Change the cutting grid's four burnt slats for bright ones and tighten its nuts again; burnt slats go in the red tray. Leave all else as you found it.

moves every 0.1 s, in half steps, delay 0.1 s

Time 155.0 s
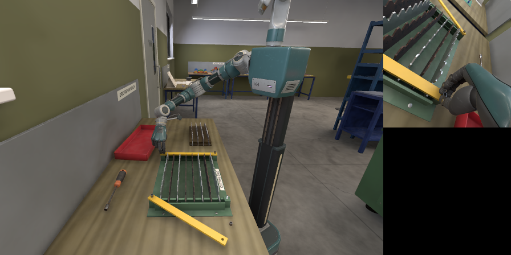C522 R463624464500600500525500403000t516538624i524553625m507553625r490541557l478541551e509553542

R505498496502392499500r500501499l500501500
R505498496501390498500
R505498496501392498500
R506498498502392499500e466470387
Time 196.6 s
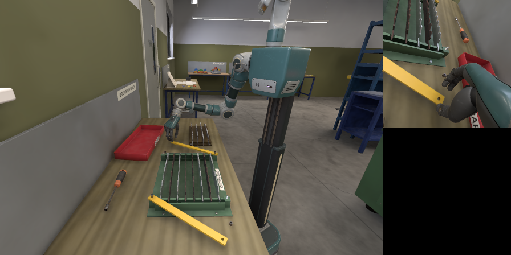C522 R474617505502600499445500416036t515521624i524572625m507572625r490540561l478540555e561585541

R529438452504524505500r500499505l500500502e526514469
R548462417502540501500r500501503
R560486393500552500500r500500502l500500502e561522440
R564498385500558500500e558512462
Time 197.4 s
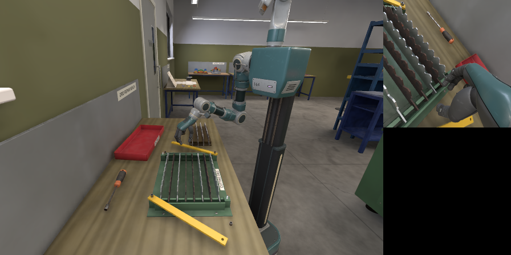C522 R496611465500600500404501472036t515521624i524572625m507572625r490540566l479539559e577591522

R547500413501544502500e478506454
R534500438501534502500e475504466
R523498460500522500500e478502475
R513498480500512500500e486502488
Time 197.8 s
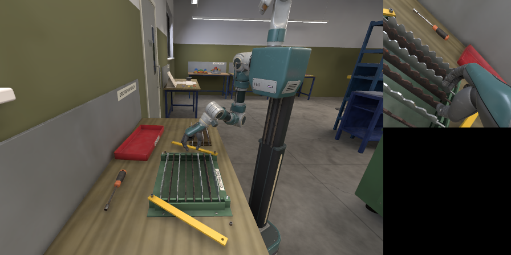C522 R504610450500600500400500499036t515521624i524572625m507572625r490540566l479539559e573592514

hold
hold
hold
hold
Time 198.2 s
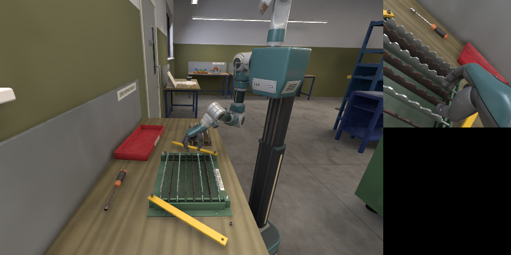C522 R504610450500600501400500500036t515521624i524572625m507572625r490540566l479539559e572592514

hold
R502502499
hold
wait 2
B500504500
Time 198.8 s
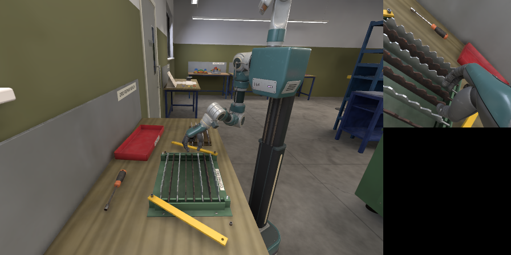C522 R504611450500600501400500500036t515521624i524572625m507572625r490540566l479539559e572592514

B499515501
B497530502
R508498491500500500500 B496543503
B496549503
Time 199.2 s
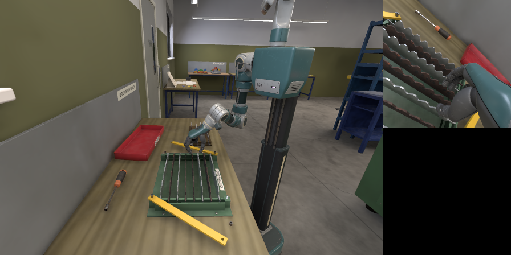C522 R512611438500600500400500499036t515521624i524572625m507572625r490540566l479539559e578592504

B496547503
B497538502
B498523501
B500508500
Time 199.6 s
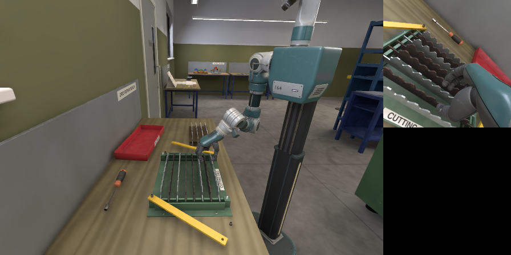C522 R521611424500600501400500499036t515521624i524572625m507572625r490540566l479539559e588592490

hold
hold
R502500499
hold
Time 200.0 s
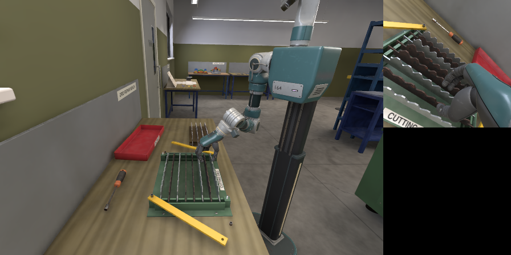C522 R520611427500600500400500499036t515521624i524572625m507572625r490540566l479539559e588592491

hold
hold
hold
hold
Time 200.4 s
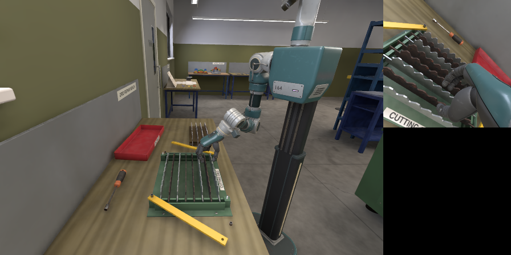C522 R520611426500600500400500499036t515521624i524572625m507572625r490540566l479539559e588592491

R504514499t500504500i499497500m500497500e488498516
R503530497t500510500i499491500m500491500e478498530
R502538499t500511500i500489500m500489500e472496533
R502540499t500504499i500499500m499499500e470494534
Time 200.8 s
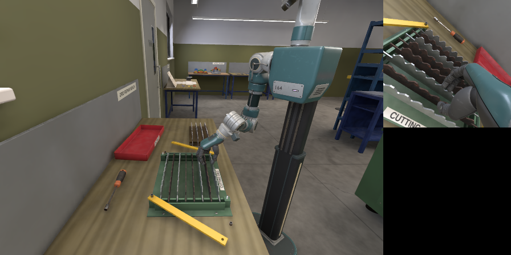C522 R520617426500600500400500499017t515531624i524563625m507563625r490540566l479539559e584592495

R502536499t501513496i499494498m499495498r500501498l500500499e471494529
R504532499t500502500i500497500m500497500r500500501l500500501e485496519
R504526499t500505499i500496499m500496499r500500499l500499500
R504522499t501513495i499492498m500492497r500500497l500500498
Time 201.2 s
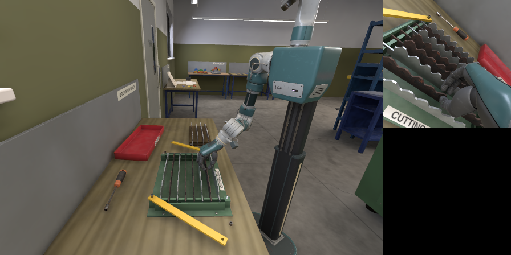C522 R520623426500600500400500498009t516536623i523561625m506559624r490540566l479539559e580591499

R502514499t503525489i498487495m499488495r500500497l501500497
R501506498m500491496r500500497
Rt501514495i499493498m500494498r500500497l501501498
Rt501512496i499495499l501501498
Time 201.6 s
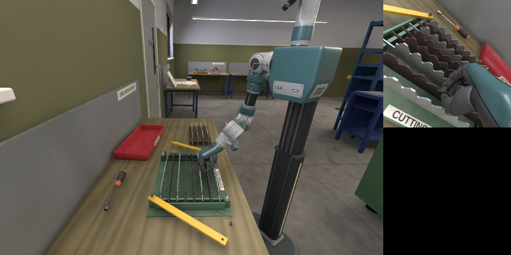C522 R520624426500600500400500499000t516543621i523556623m506555622r490540561l479540555e581591500

Rt502514494i499493498r500500497l500500498
Rt504529483i498485493m499486492r500501497l500500498
Rt506538473i497479489m499481488l500500498
R501504498500500500500r500501498l500501498
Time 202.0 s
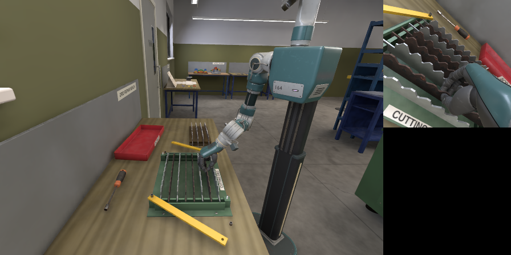C522 R520625425500600500400500498000t516544621i522555623m505555622r490541558l479540553e581591500

R501502498t507539473i496478489m499479488
R502502499i497477488r500501499l500501499
Rl500501499
Rt507539472r499501499
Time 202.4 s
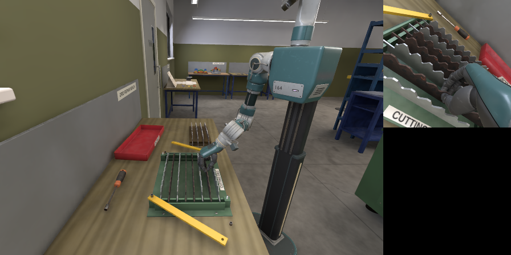C522 R520624426499600500400499498000t516544621i523555624m506555623r490542557l478541552e581591500

R503500497
R503494497
R501484498
R501476498
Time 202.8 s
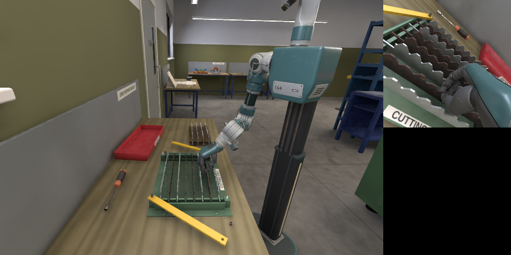C522 R520624426500600500400500498000t516544621i524555624m506555623r490542556l478542551e581591499

R501468498
R502466499
R502470499
R501470498
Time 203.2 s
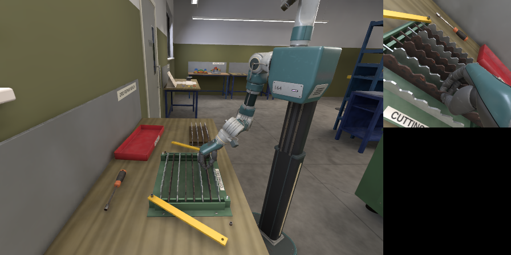C522 R520620425500600500400500498000t516544621i524555624m506555623r490542556l478542551e580591499

hold
hold
hold
R502494514
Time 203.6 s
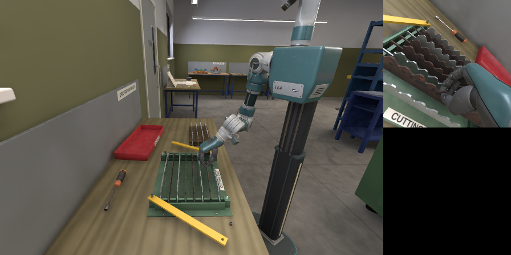C522 R520617425500600500400500498000t517544621i524555624m506554623r490542556l478542551e580591498

R503490524
R501490533
R502488535
R501474525
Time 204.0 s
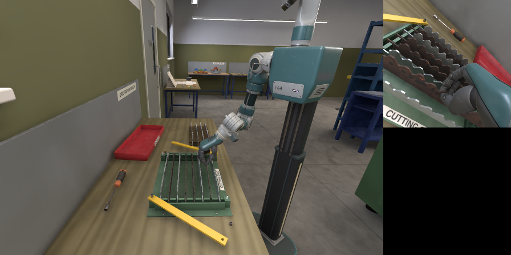C522 R520616430500600500400500498000t517544621i524555624m506554623r490542556l478542551e581590503

R500454508e484498501
R497440503m498479486r500501499e475498493
R485440513e471498494
R458456542500502500500e468494518
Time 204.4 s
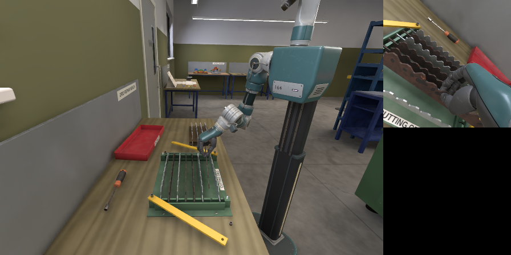C522 R518605433500600500400500499000t517544621i524555624m507554623r490543556l478542551e576590502

R431472570e464486542
R417486585499504498500e468480555
R414494588e470476555
R415498586500504500500e472474554
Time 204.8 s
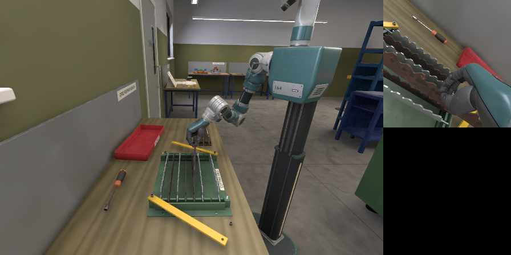C522 R501602450501600499400501500000t517544621i524555624m507554623r490543556l478542551e569586512

R415498586
R413496586501504502500
R413496586501504502500
R413496586501504502500t506538473
